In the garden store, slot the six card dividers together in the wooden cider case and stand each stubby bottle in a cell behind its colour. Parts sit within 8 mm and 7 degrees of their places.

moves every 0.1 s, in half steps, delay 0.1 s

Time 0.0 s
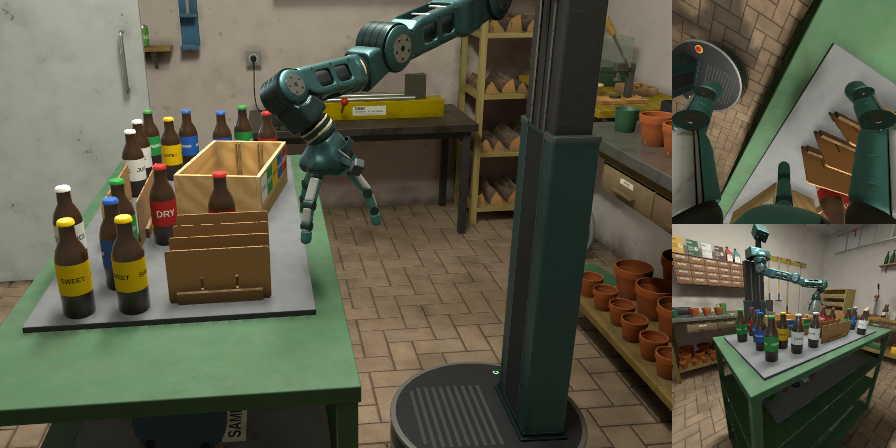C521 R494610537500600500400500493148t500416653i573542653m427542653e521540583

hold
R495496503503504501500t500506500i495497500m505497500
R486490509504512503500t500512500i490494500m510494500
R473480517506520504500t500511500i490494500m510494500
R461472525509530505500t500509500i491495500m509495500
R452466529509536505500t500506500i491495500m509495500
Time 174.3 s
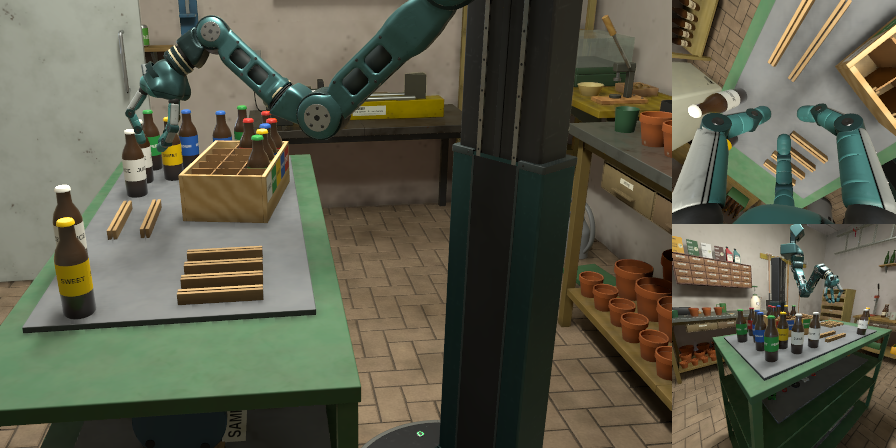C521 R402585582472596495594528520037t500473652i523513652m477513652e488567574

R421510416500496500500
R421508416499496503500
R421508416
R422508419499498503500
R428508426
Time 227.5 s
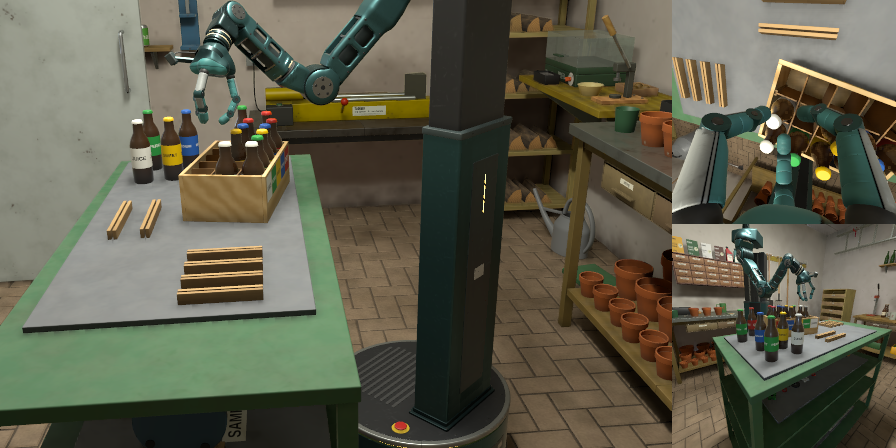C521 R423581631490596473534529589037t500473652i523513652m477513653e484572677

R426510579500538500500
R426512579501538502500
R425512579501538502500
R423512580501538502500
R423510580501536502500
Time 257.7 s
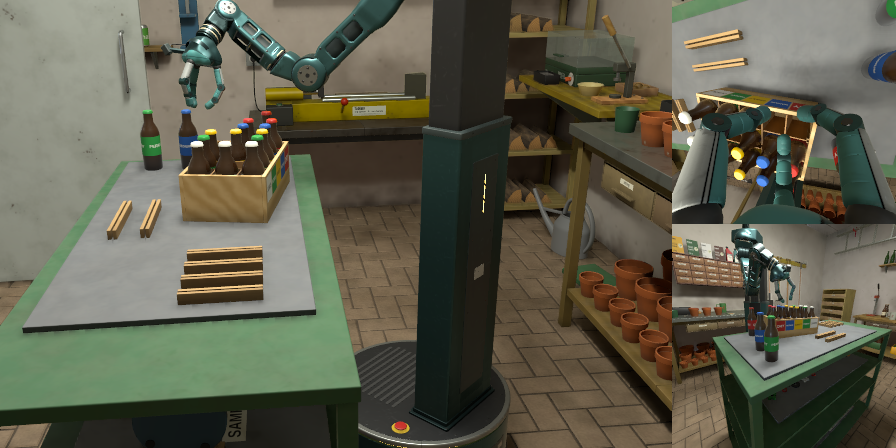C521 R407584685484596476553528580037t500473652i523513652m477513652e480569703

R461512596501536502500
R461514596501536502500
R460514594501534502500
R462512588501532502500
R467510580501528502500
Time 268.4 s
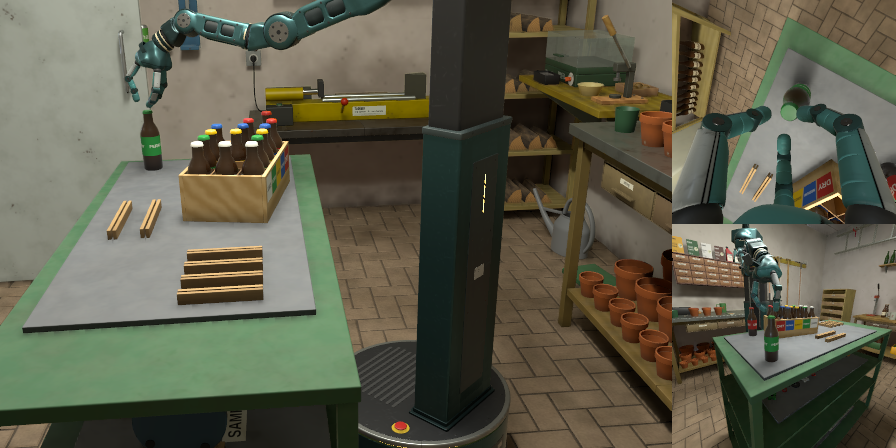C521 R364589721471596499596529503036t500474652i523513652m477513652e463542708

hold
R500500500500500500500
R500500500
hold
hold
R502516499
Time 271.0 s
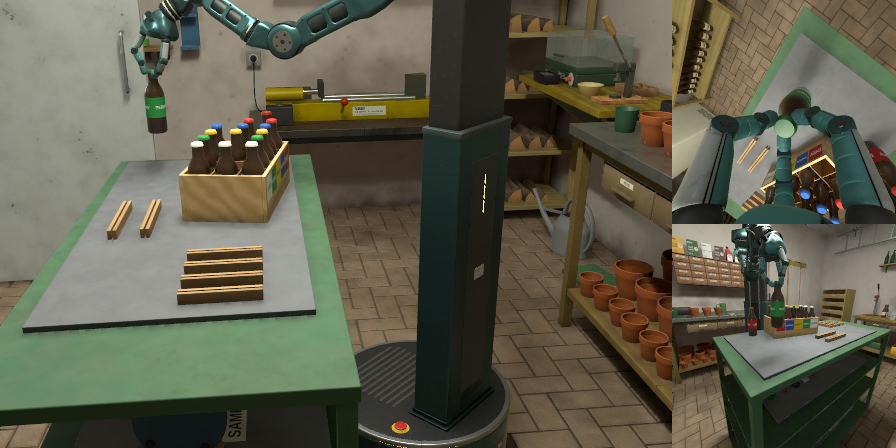C521 R377565706471595494593530521020t500483650i516509651m484509651e466550704

R568450415499466498500
R570456414499464498500
R571460412499462498500
R571464412499460498500
R571470412499460498500
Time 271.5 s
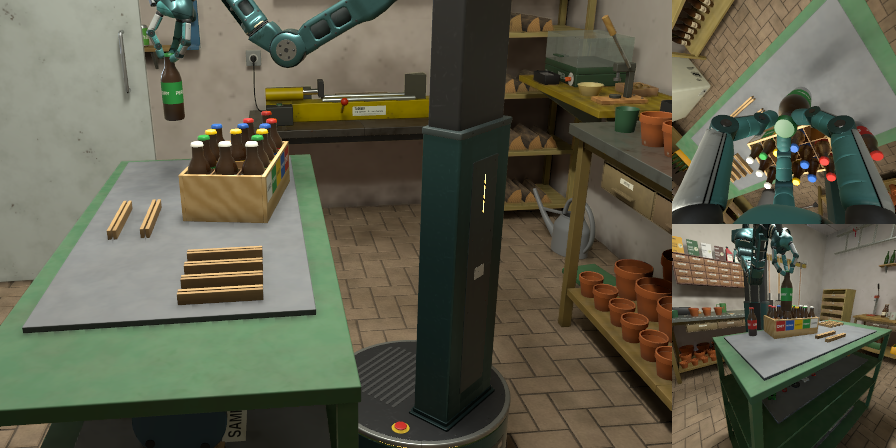C521 R395553684474596486582530549020t500483650i516509651m484509651e467554697

R571474412499460498500
R569476412499460498500
R568478415499458498500
R568480415499458498500
R566484419499460498500
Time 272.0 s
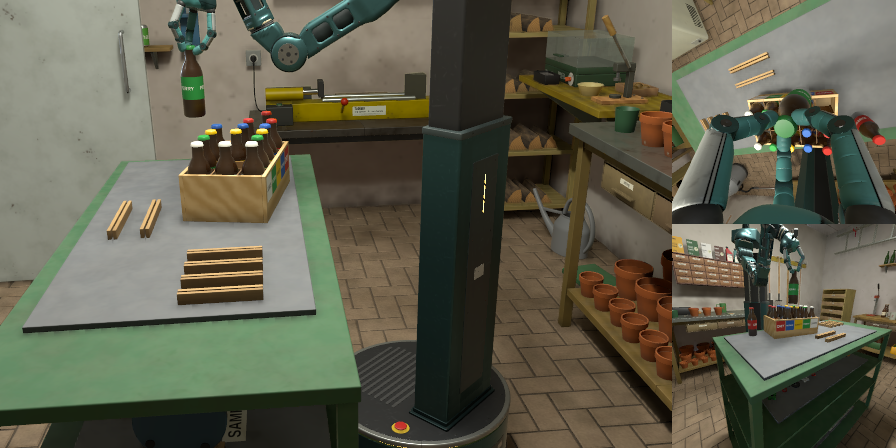C521 R413548662481596478560529575020t500483650i516509651m484509651e468555688

R564492419499460498500
R563504422499460498500
R560528426499460498500
R556550432497464499500
R542572449497472499500
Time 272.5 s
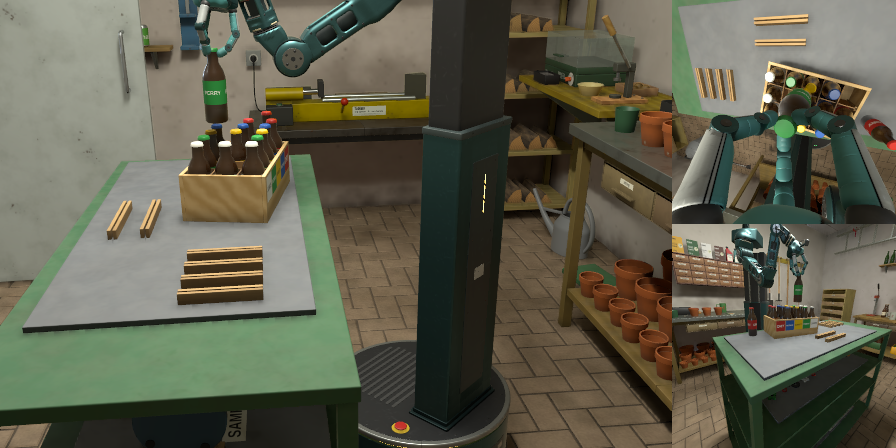C521 R430551641491596473530529591020t500483650i516509651m484509651e473560678

R527584468500482500500
R513572485500492500500
R505546496
R503520501
R503504501500498500500
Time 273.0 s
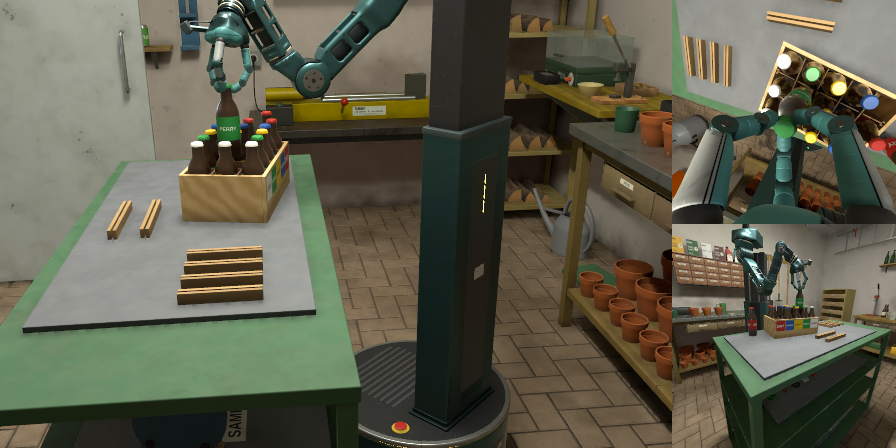C521 R435568635494596472520529594020t500483650i516509651m484509651e482570678

hold
hold
R501506502
R503516501t500522488i469483477m531482477
R503522501t500520489i471484479m529483479
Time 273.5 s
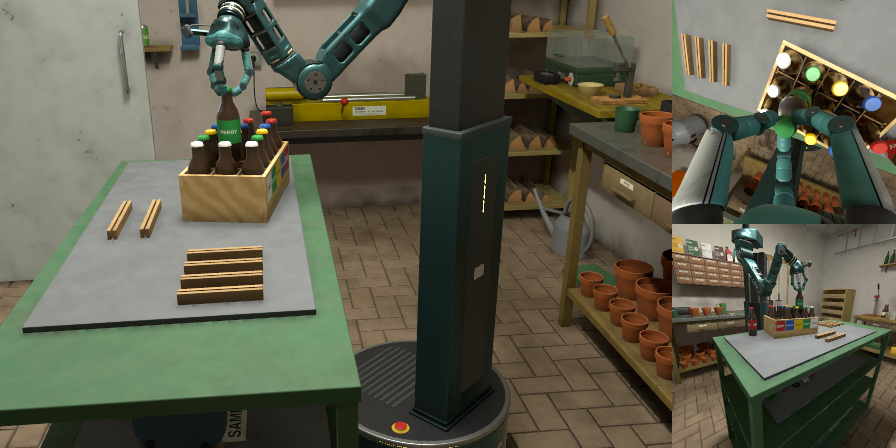C521 R435569635494596472519529594020t500483650i516509651m484509651e483571678

R503524501t500519489i472484480m528484480
R501536502498500501500t500518490i473485481m527485482
R501550502i473485482
R501564502t500517491i474485482m526485483
R500570500i474486483
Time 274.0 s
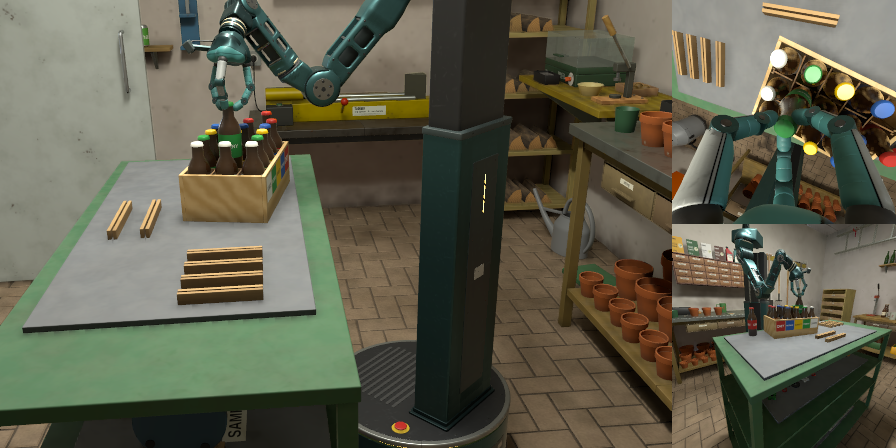C521 R435580635494595471519530594020t500483650i516510651m484509651e490577680

R500568500i474486483m525486483
R502558499i475486483
R503542501
R501524502
R501510502
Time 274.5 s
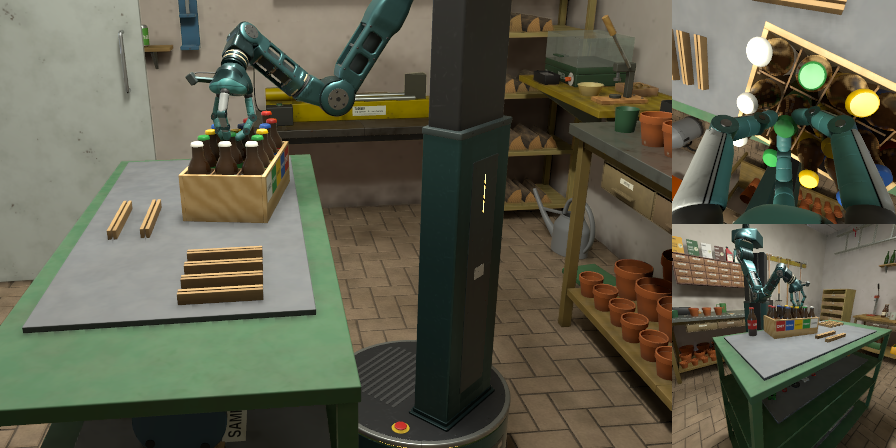C521 R435595635494595471519530594020t500483650i517510651m484509651e497582681

hold
Rt500516492m525486484
hold
R500502500t500512494i480489489m519489489
R500500500t500504498i493496497m507496497
Rt500499500i501500500m499500500
Rt500499500
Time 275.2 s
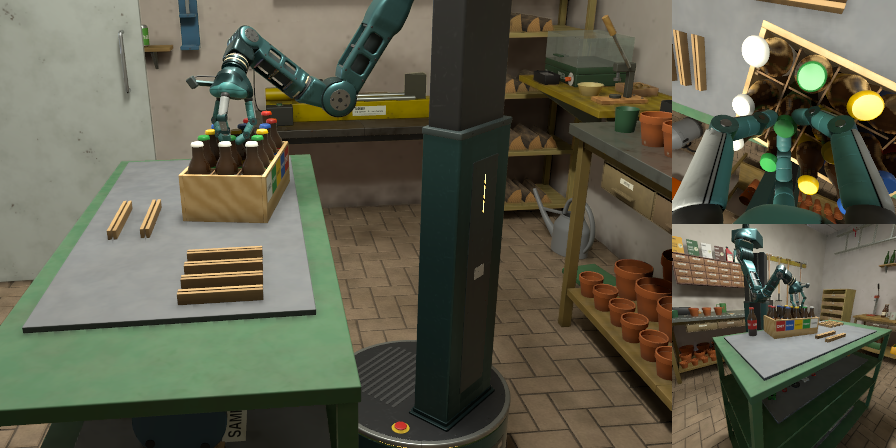C521 R435596635494595471519530594023t500481651i518510652m482510652e497582681

Rt500499500i501501500m499501500
Rt500498500i501501500m498501500
Rt500497500i503501500m497502500
hold
Rm499501500
R500490500t500498500i501501500m499501500
R500474500t500497501i502501501
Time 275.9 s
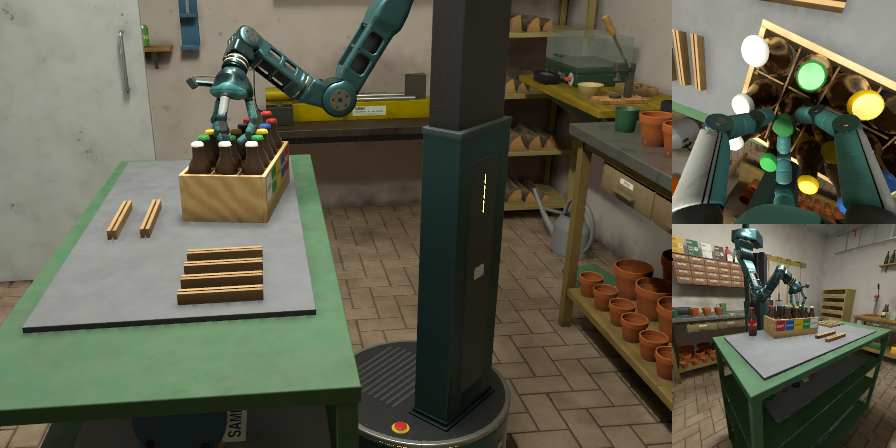C521 R436596635494595471519530594031t500478651i521512652m479512652e497581681

R501454506500502500500t500497501m498501501
R505438520500504500500t500497501
R508438545500508500500
R512454578502512499500
R517478602501518497500
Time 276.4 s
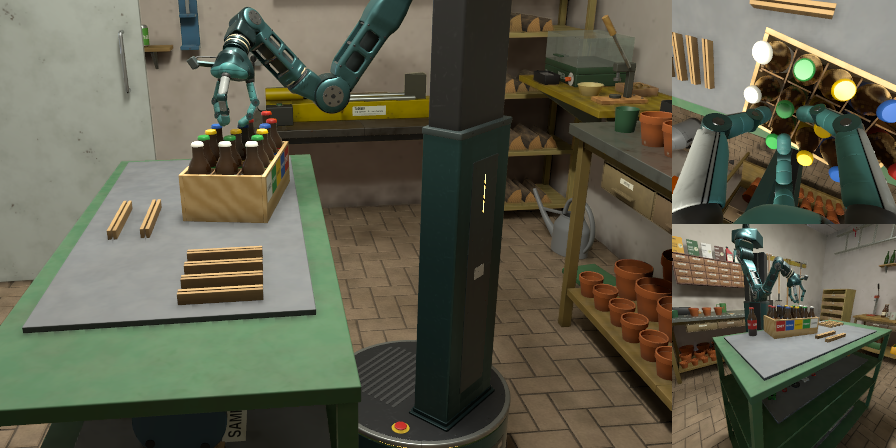C521 R437583641492595471523530593036t500474652i522513653m477513652e492579684

R520498614499522498500
R520510614500522500500
R522514613502524499500
R521516612502526499500
R519516612502526499500
